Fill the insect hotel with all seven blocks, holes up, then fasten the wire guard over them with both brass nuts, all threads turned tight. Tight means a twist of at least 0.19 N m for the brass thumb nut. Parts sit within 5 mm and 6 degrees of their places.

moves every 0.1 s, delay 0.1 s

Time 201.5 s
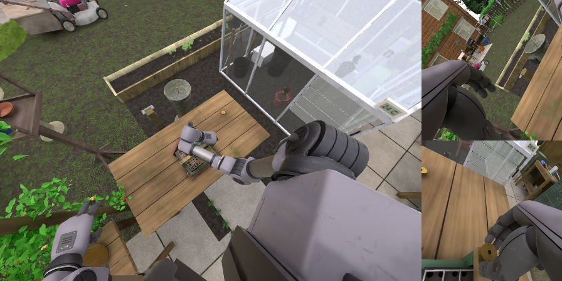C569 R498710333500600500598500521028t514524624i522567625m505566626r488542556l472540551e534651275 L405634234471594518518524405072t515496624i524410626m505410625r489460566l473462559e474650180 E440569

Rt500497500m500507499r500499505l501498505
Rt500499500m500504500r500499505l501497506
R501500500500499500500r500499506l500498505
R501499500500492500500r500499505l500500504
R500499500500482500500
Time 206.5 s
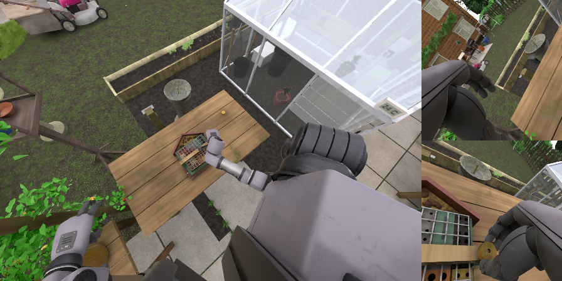C569 R498710333499600499505501600022t514528624i522566625m505564625r488542556l472540551e561652258 L405634234471594518518524405072t515496624i524410626m505410625r489460566l473462559e474650180 E440569

R499499501500556499500
R499499501500556499500
R499499501500556499500
R499499502500556499500
R500499502500551499500
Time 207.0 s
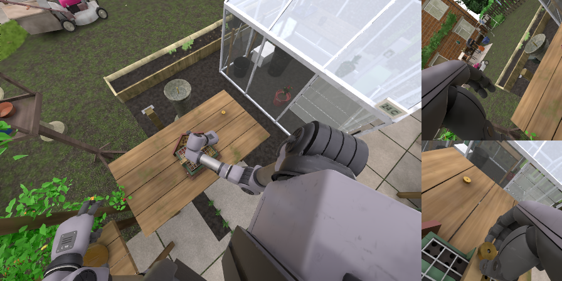C569 R498710333499600500587501549022t514528624i522566625m505564625r488542556l472540551e539652269 L405634234471594518518524405072t515496624i524410626m505410625r489460566l473462559e474650180 E440569

R500499502500533499500
R500499502500513499500
Rt504513496m500494498r500501500
hold
Rt503510498i500495499m500496499
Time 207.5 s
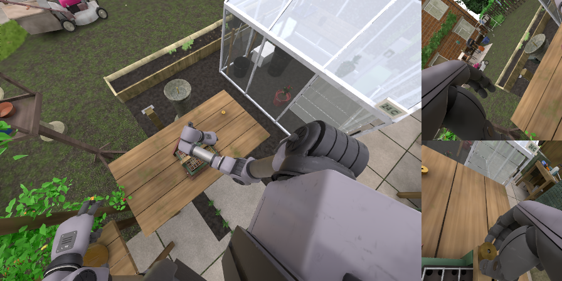C569 R498710333500600500598500522023t514527624i522566625m505564625r488543556l472540551e534651275 L405634234471594518518524405072t515496624i524410626m505410625r489460566l473462559e474650180 E440569

Rt501504500i500498500m500499500
R501498502t499500500i500501500m500501500r500499500
Rt499500500
Rt500500499i500501500m500501500
Rt501500500i500501500m500501500
Rt501498500i500503500m500503500
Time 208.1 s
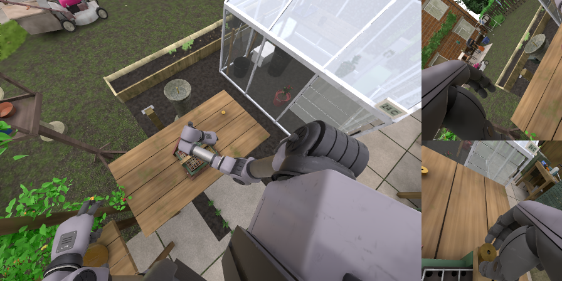C569 R498710333500600500598500521027t513525624i522567625m505566625r488542556l472540551e534651275 L405634234471594518518524405072t515496624i524410626m505410625r489460566l473462559e474650180 E440569

Rt501497500i500504500m500504500
R500500500i500502500
Rm500502500r500500501l500500501
R500500500500499500500i500501500m500502500r500499505l500499504
R500499500500492500500t501500500m500502500r500499505l500499504
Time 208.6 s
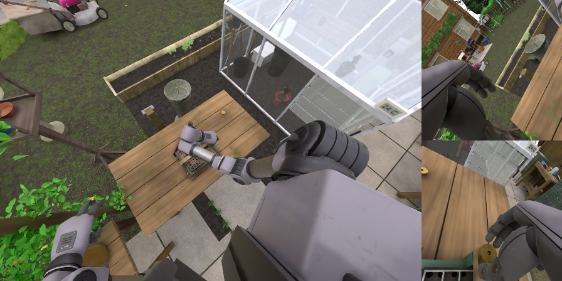C569 R498710333500600500598500522034t514522624i523571625m505570625r488541558l472539552e534651275 L405634234471594518518524405072t515496624i524410626m505410625r489460566l473462559e474650180 E440569

R500499500500482500500r500499506l500499505
R500499499500467500500r500499505l500499504
R500500499500455500500l500499504
R500500499500448500500r500500502
R500500500500447501500r500500501
